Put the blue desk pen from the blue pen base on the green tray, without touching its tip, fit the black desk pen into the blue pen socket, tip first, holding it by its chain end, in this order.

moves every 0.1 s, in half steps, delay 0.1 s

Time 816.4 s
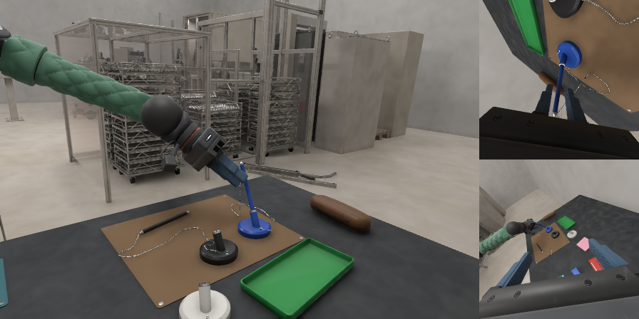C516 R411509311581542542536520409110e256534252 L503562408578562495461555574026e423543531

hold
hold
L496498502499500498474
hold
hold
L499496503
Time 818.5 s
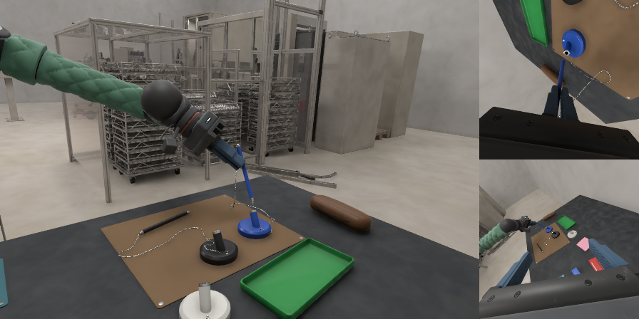C516 R411509311581542542536520409110e256534252 L502553412579561496457560568007e424540534

R498498501 L537504485473476496500e522464473
L537504488470474495500e524458472
L534502487470474495500e524456468
L533502485471474497500e523456466
L533504485471474497500e522460459
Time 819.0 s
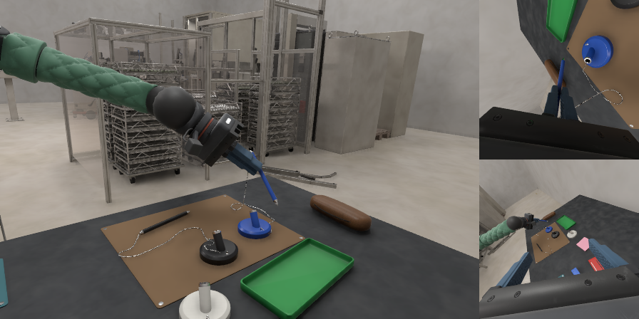C516 R411509311581542542537520409110e255534252 L512555408582557500447575540007e429529528

L530506484471472497500e521462458
L528506484473474496500e520462456
R497496504 L527504482471474497500e520460451
L524504481470474495500e517462451
L522504482471474497500e516460449
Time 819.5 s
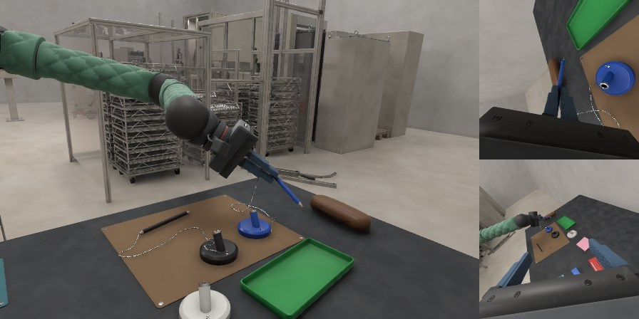C516 R411509311581542542536520409110e256534252 L520557403583555506444583507007e434518520

L519506481471474497500e516460444
L519504479471472497500e513472442
L516506478473472496500e508486442
L515506477473474496500e507490440
L513504477473474496500e506484443
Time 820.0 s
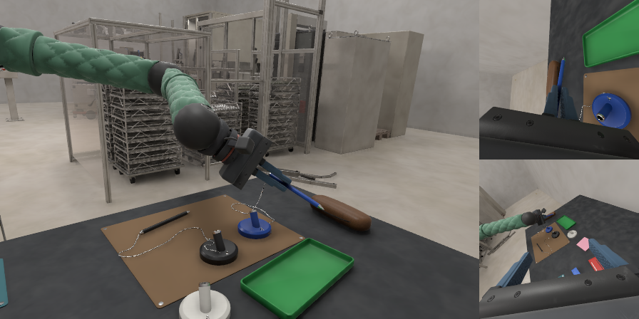C516 R411509311581542542536520409110e256534252 L526560398583555512450582473007e437510508

L510504477470474495500e506488441
L508504476471474497500e505488439
L508504476471474497500e503490440
L507506474471474497500e500502439
L504506473472474494500e499500437
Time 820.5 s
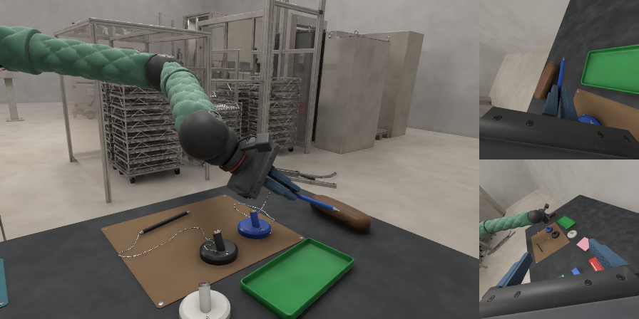C516 R411509311581542542536520409110e256534251 L529562391581556518463573443007e438506496

L501506472473474496500e497506434
L501506472473472496500e494520436
L499506471471472497500e494516436
L496510471470474495500e495506437
L495504469470474495500e493508438
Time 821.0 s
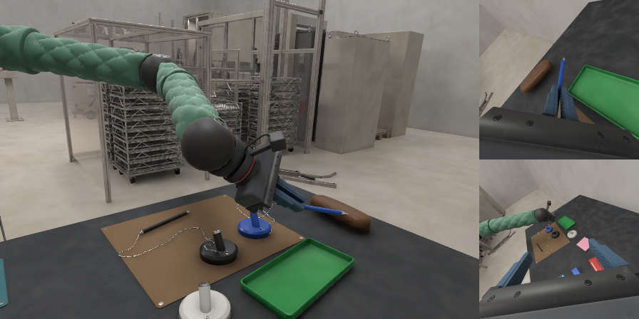C516 R411509311581542542536520409110e256534252 L530564383578558523482557419007e437506484

L492506468471474497500e490524438
L492506468473474496500
L491508469473474496500e488526437
L488506468473474496500e489504438
L486506464470474495500e488506437
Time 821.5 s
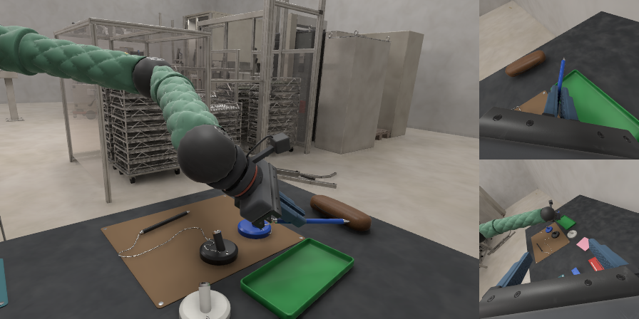C516 R411509311581542542536520409110e256534252 L528567374575561526505535406007e436509473

L486504464470474495500e486520438
L482508464471474497500e483526441
L483508466473474496500e482526439
L483512466475476495500e479534441
L484520470478480496500e479534446
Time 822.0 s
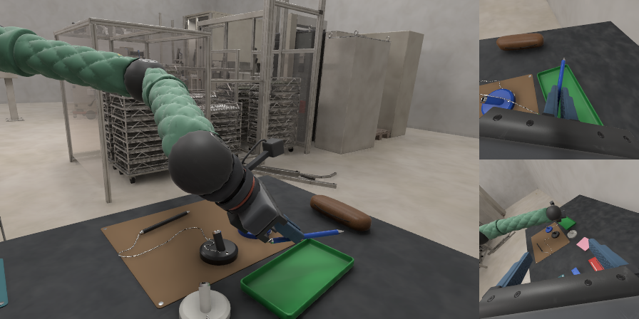C516 R411509311581542542536520409110e256534251 L525570364571565528528510405007e433513463

L487534480486486498500e481522449
L494542492490492498500e487508457
L496528497
hold
hold
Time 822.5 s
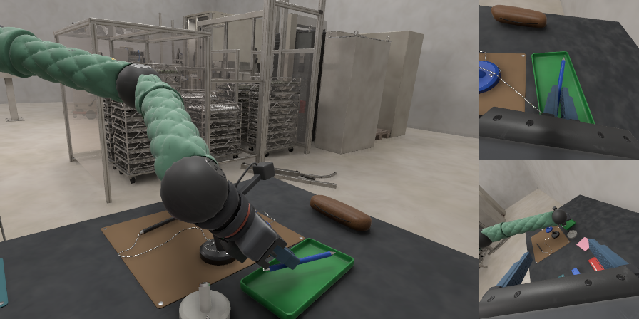C516 R411509311581542542536520409110e256534251 L523578360569567527537500407007e431514458

hold
hold
hold
L499512503502500499500
L499524503
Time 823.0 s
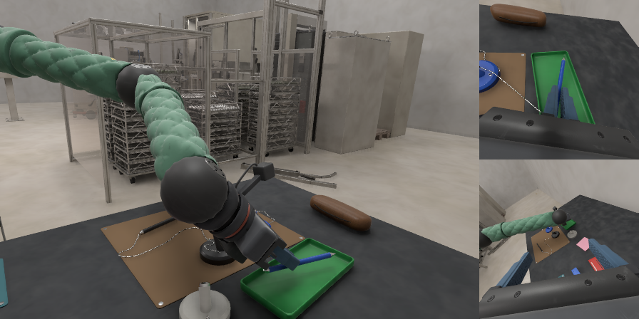C516 R411509311581542542537520409110e256534251 L523579360569567528537500407007e431515458

L497524504
L497514504
hold
hold
hold
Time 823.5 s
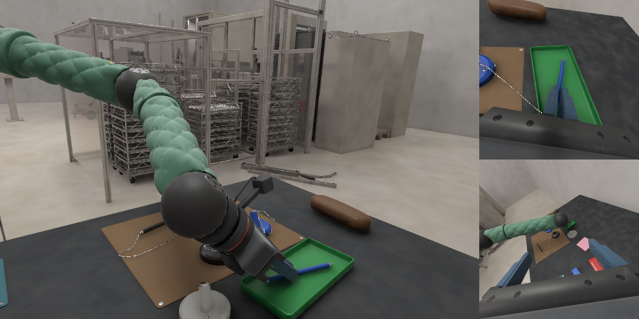C516 R411509311581542542537520409110e256534251 L523583360570566528537501407007e430517457

L497498504499500498521
hold
L499498503500500500500
hold
hold
hold
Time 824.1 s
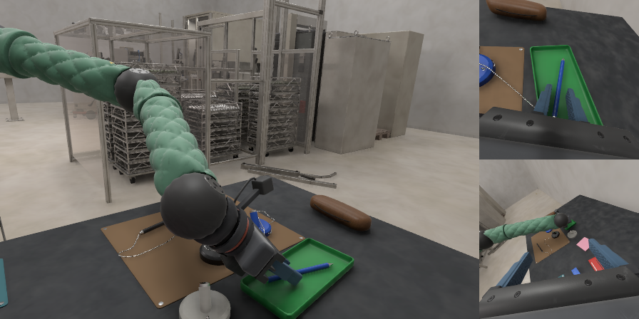C516 R411509311581542542537520409110e256534252 L523583360570566528537500407028e430517457

hold
hold
L496494502
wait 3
L492468502
L482442500
